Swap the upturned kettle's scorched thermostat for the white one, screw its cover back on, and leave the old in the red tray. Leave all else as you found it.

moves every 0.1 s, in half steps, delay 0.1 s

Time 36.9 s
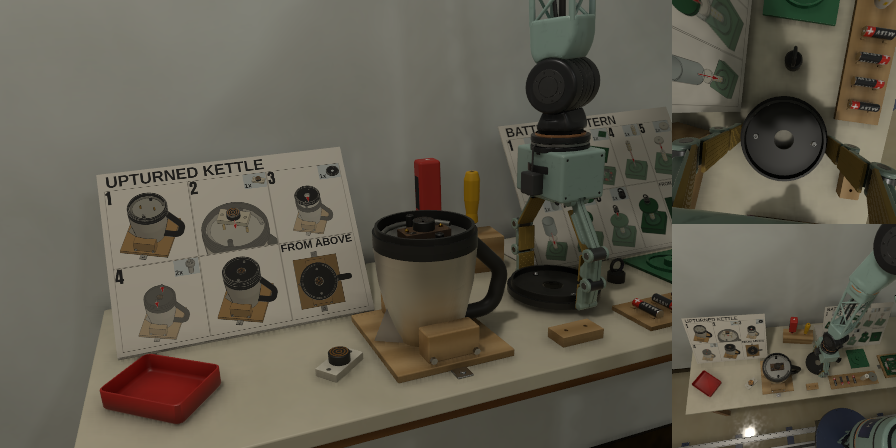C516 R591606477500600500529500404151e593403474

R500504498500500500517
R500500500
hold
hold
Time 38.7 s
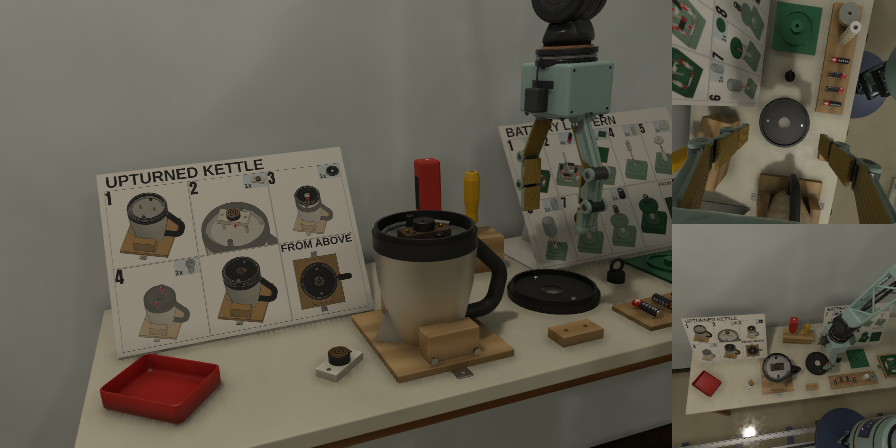C516 R590569477499600501529501404124e616372449

R447420473498500498460
R428436463498500498460
R412460458498500500465
R405480455
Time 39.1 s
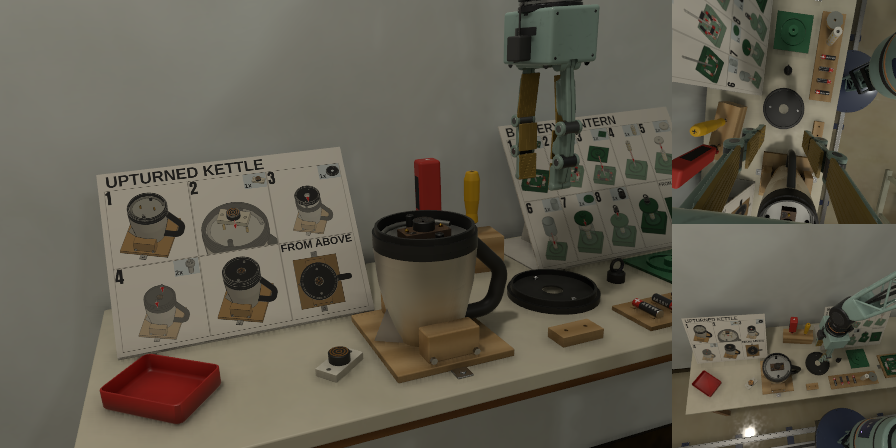C516 R580551471500600501529501404066e622363433

R403494453
R401500451
R401502451
R401502451
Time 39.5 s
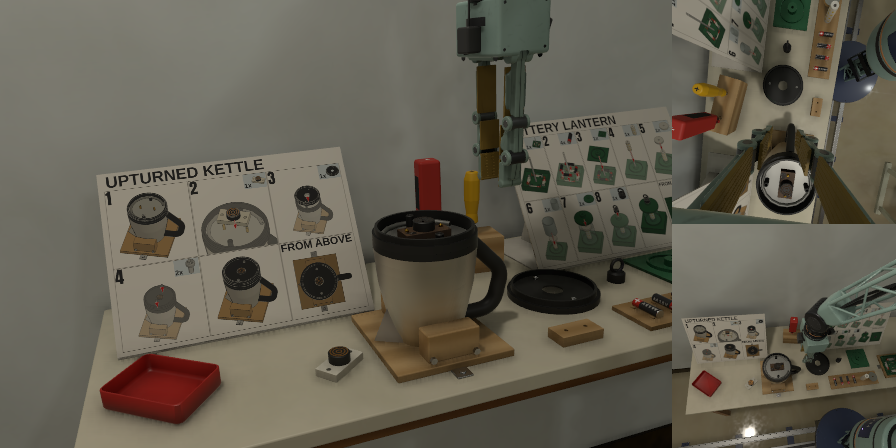C516 R560548461501600501529501404046e612364425

R401502449
R405504451
R422512461
R441524471
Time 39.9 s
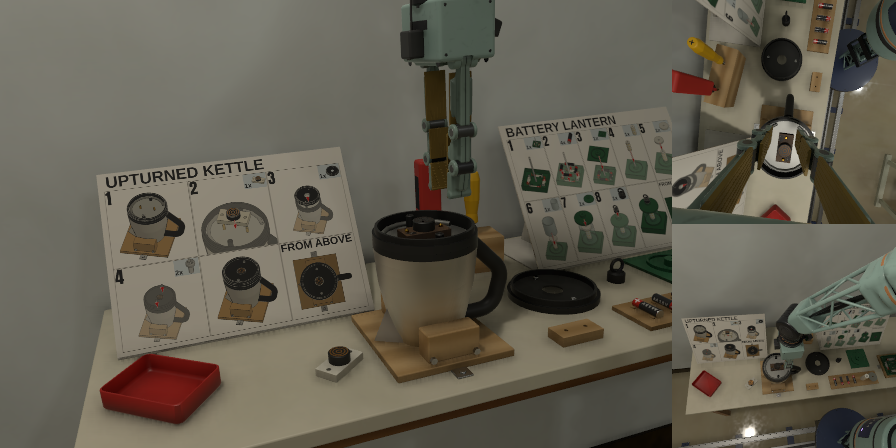C516 R541548451501600501529501404046e601369419

R466536483
R489544493
R498540500
R500528500
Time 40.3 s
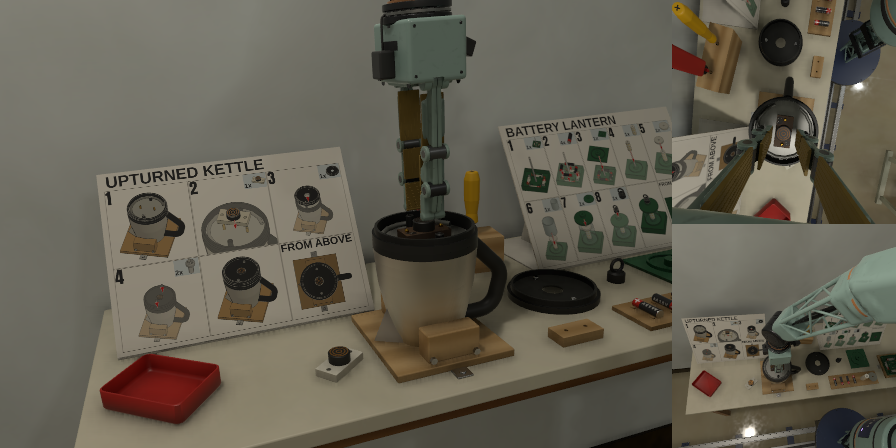C516 R531555446501600501529500404046e592374419

R500514500
hold
hold
R500500500500500500460
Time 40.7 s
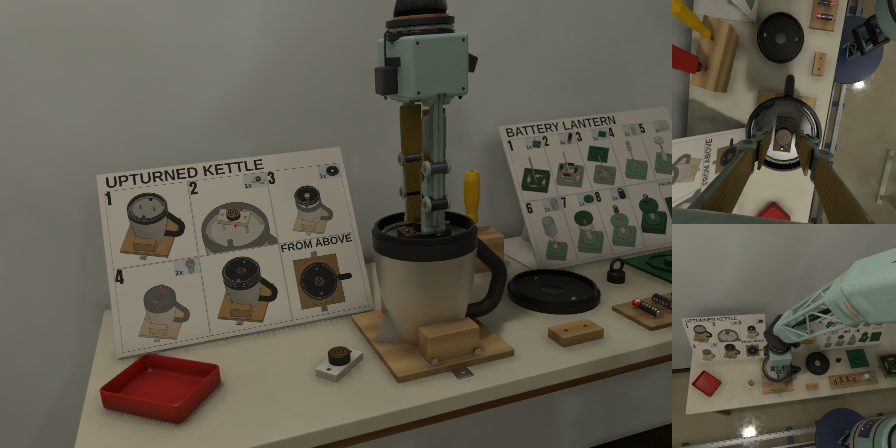C516 R531559446500600500529500404046e590376421

R500500500500500500460
R500500500500500500460
R500500500500500500465
hold
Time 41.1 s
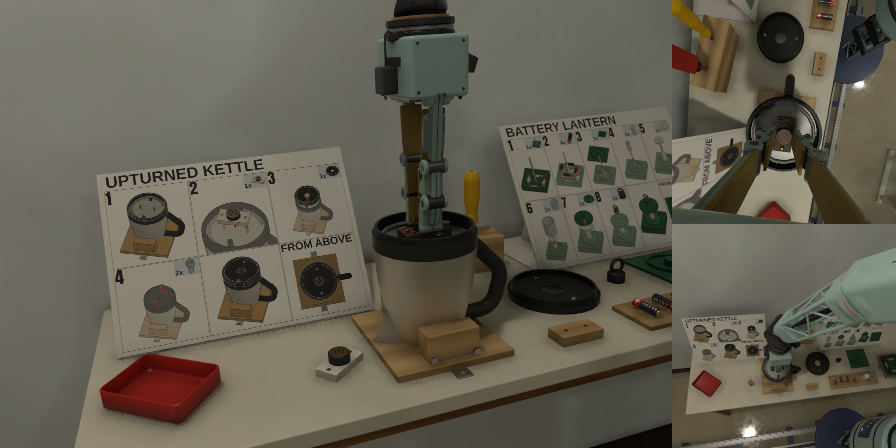C516 R531559446500600500529500404031e590376421

hold
hold
hold
R500486500
R500472500
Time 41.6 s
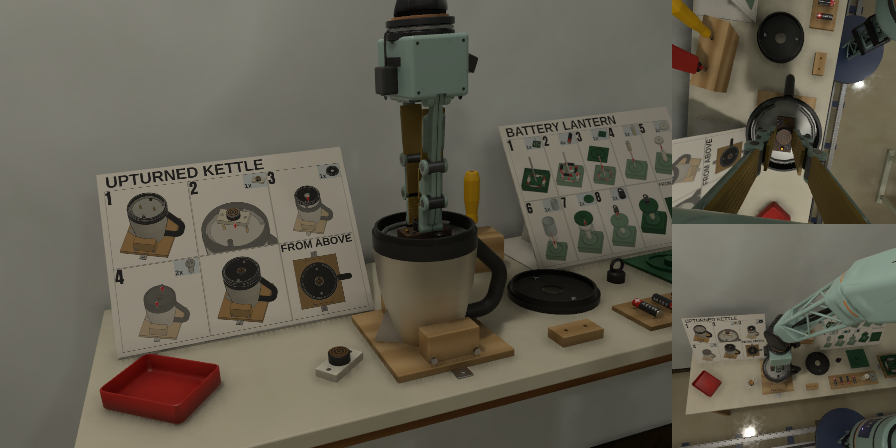C516 R531559446500600500529500404030e590376421

R500456498
R494450497500498498500
R471456491500494498500
R444474483500488498500
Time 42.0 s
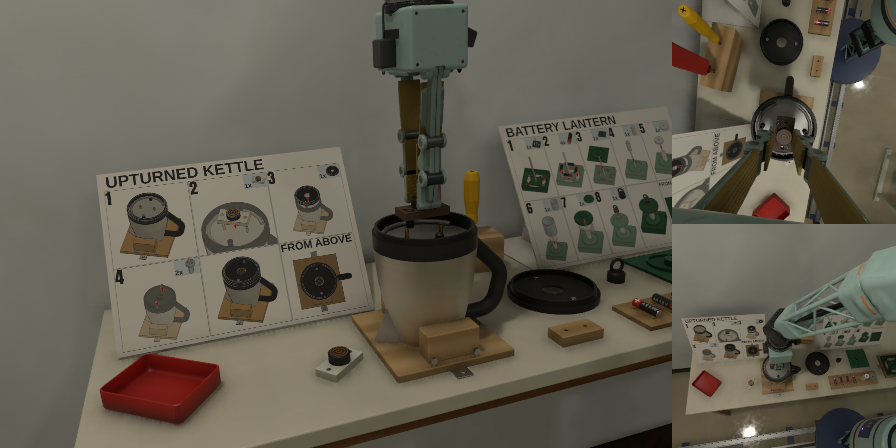C516 R530549446499600500530500405030e595371418

R417490476500484498500
R399500469500482500500
R393502468500480502500
R393502468500480504500
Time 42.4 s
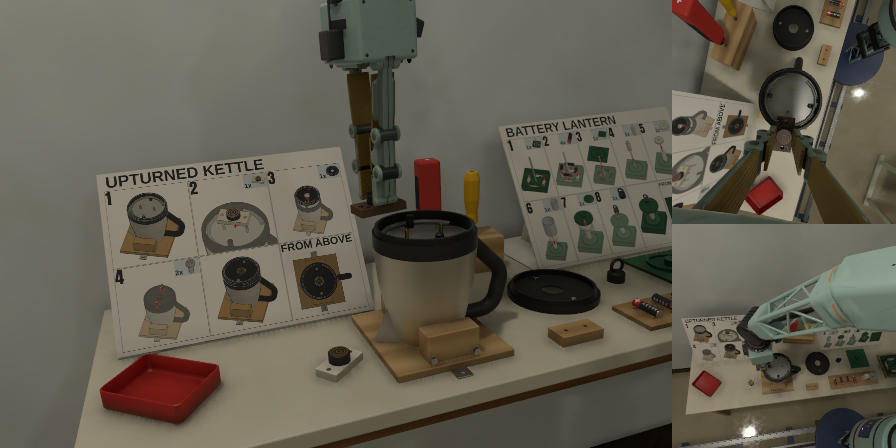C516 R514547441502600500540500408030e588375414

R395500468498480504500
R393502468499480506500
R393504468499478506500
R393502468498478504500
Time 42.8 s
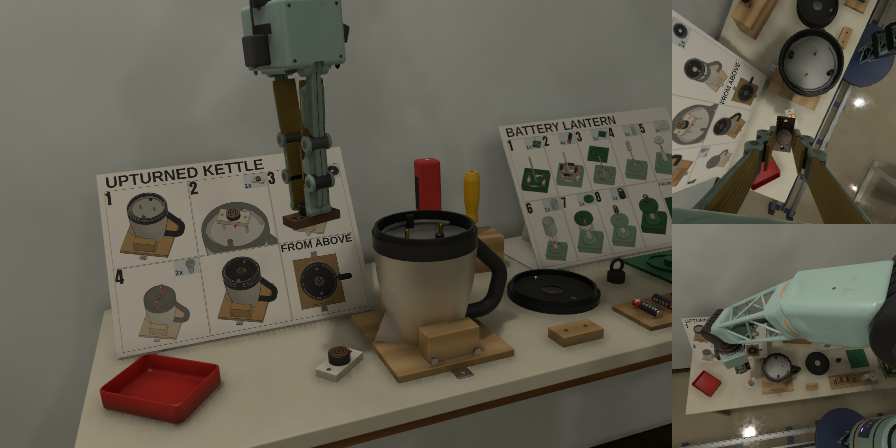C516 R488547433502600500555499417030e575384410

R393502468500480504500
R393502468501480506500
R394504466501480506500
R395510468499478506500
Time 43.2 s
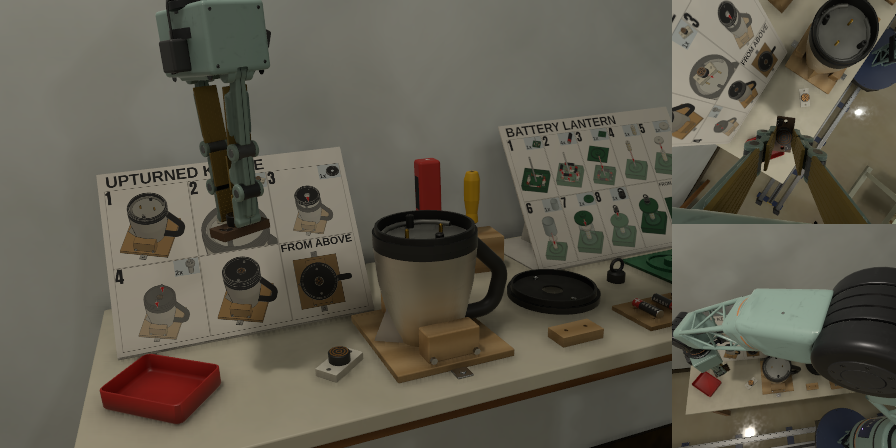C516 R465547426502600501568499426030e562396406

R397528470498476504500
R403546473498476504500
R422572477501474506500
R442592483501474506500
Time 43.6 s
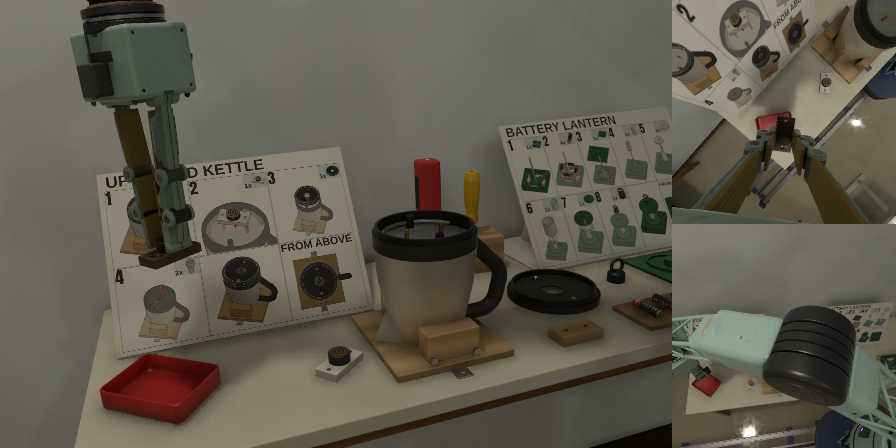C516 R446552420503600500578498437030e548413403

R465604491501476508500
R484610498499480506500
R496604500499482506500
R498594502500484504500
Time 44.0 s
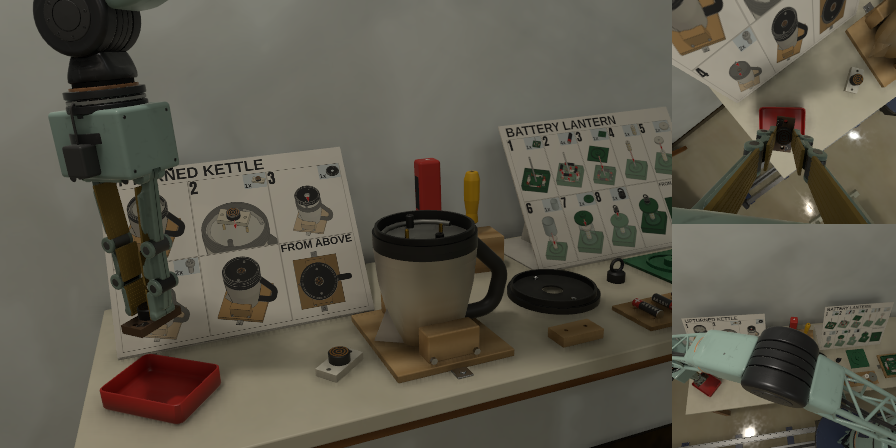C516 R437576417502600500589499454030e537429402

R502568500500490504500
R502542500500494504500
R502518502
hold
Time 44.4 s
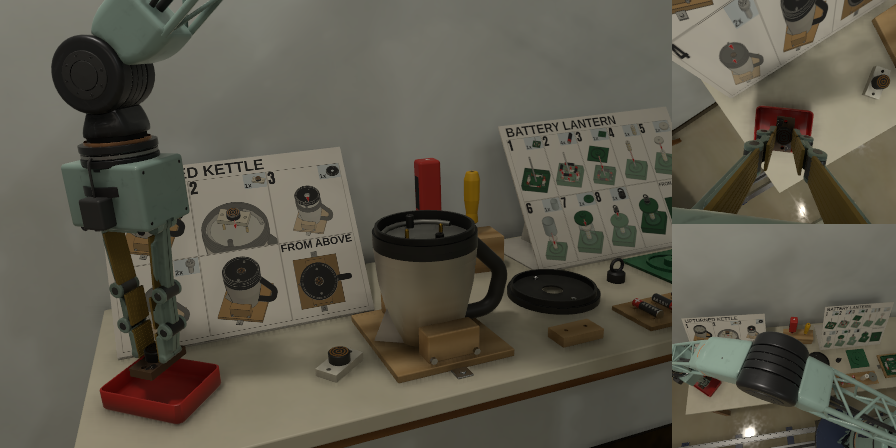C516 R438588417500600500592500461030e534437403

hold
hold
hold
R500516500
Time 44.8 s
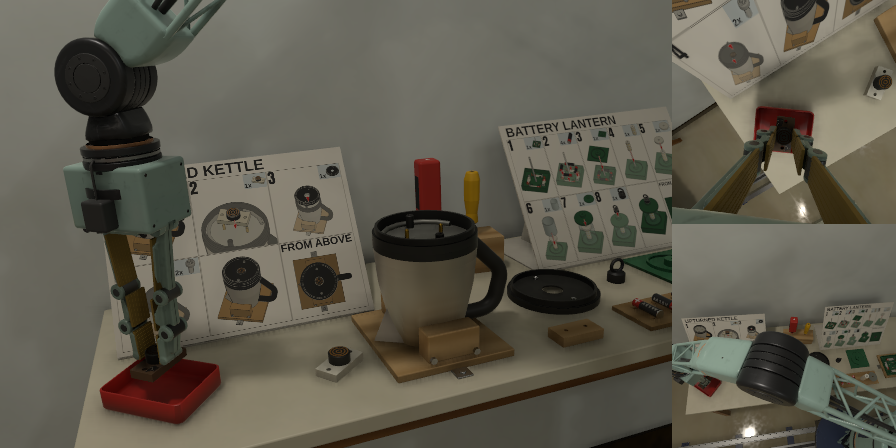C516 R437589417499600500592501461030e534437403

R500534500
R498544502
R498540502
R500532500
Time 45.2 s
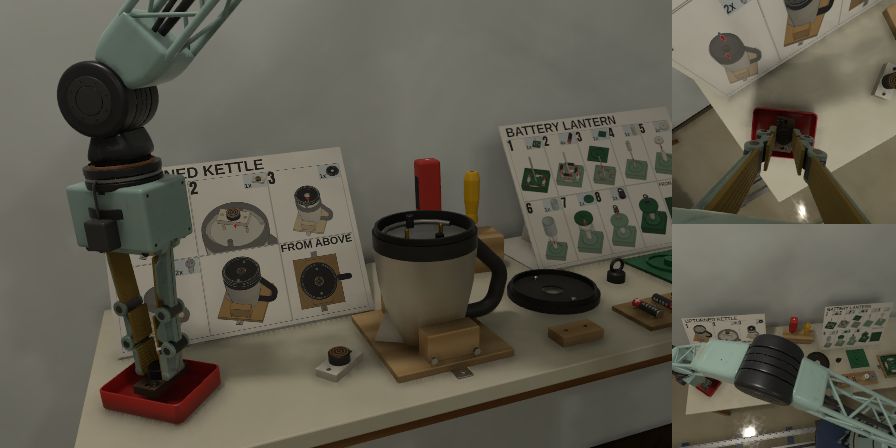C516 R437596417500600500592500461030e532441403

R500520500
R500506500
R500502500500500500515
hold
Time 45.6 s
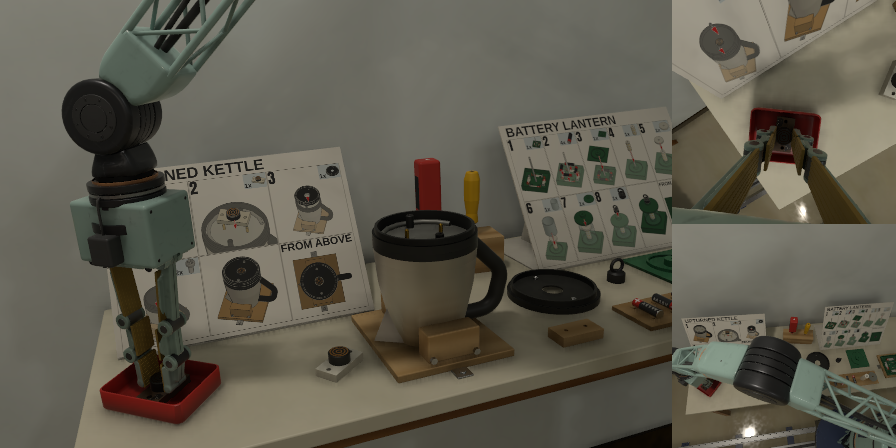C516 R437599417499600500592501461030e531444404

hold
hold
hold
hold
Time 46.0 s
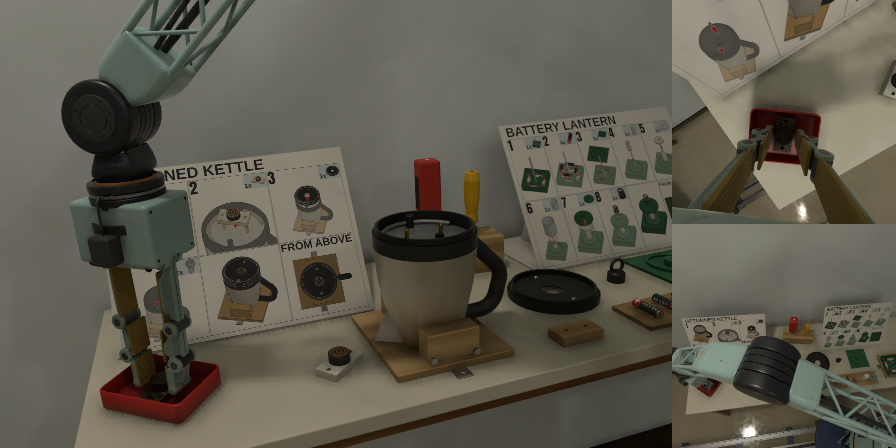C516 R437600417500600500592500461046e531444404

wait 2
R500484500
R502466502
R514452503
R533454505500502500508
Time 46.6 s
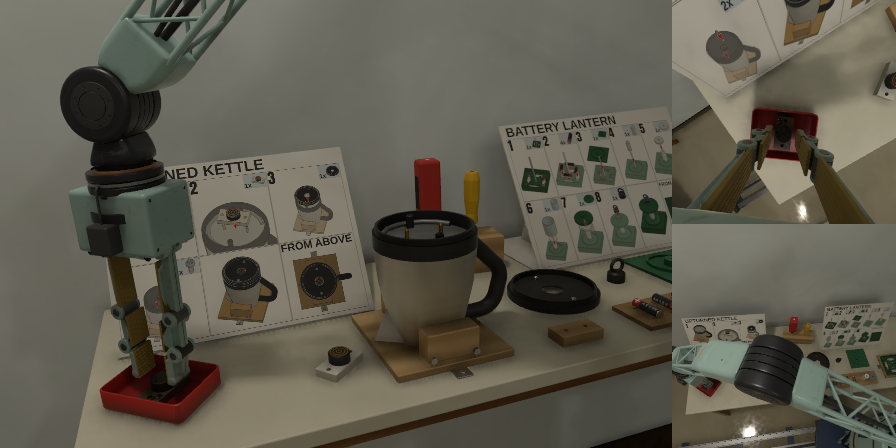C516 R437596417500600500592501461046e532441403

R561472510500504498500
R586492516500504498500
R598504519500506498500
R604502518500506498500
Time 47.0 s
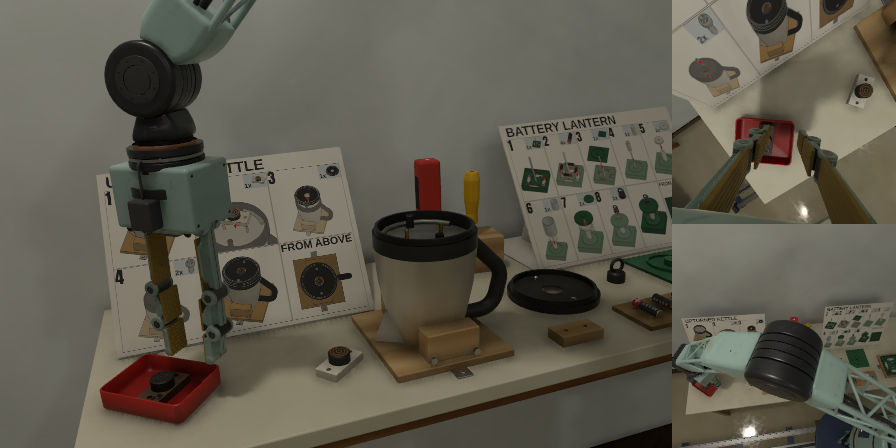C516 R452590420499600501591502458054e538428405

R602502517500506496500
R604502518500506496500
R602504519500506496500
R602504517499506494500
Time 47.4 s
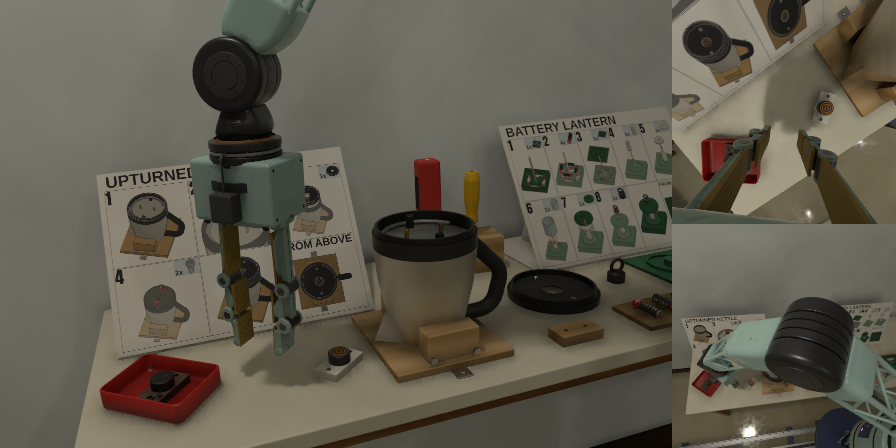C516 R475591424497600501589503454054e547415408

R594504515499506494500
R580502517
R559502511499502494500
R535502507499502494500
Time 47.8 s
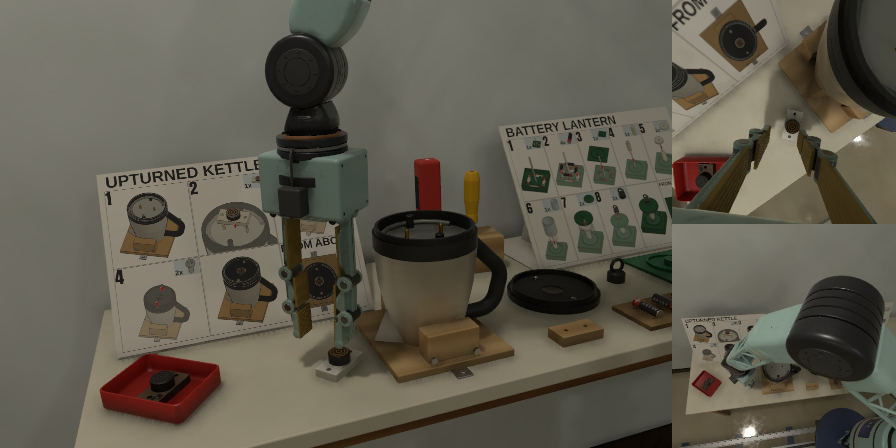C516 R494592428498600501587502451054e554406412

R516502502
hold
hold
R498500500
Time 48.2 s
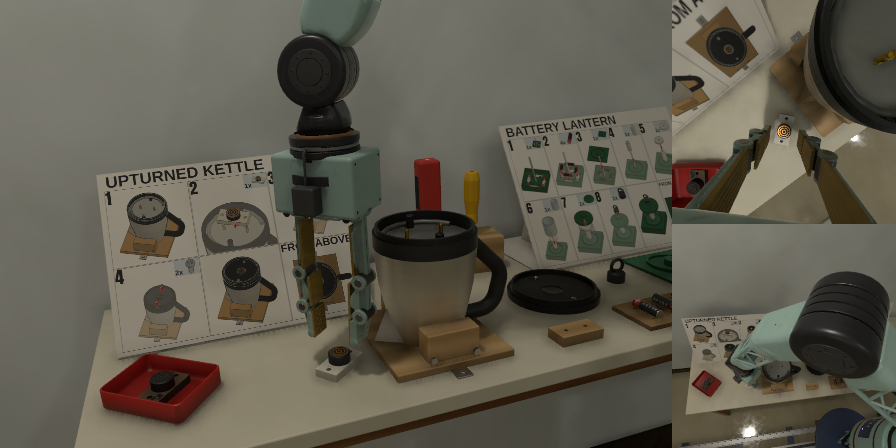C516 R497592428499600500587501450054e556405413

hold
hold
R500520500500500500492
R502540502
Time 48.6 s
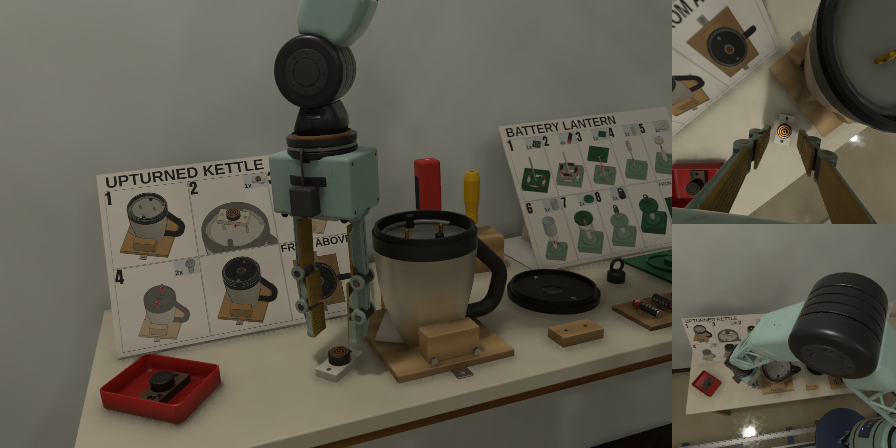C516 R497592428500600500587500450054e555406413

R500544502
R500530502
R500516500
hold
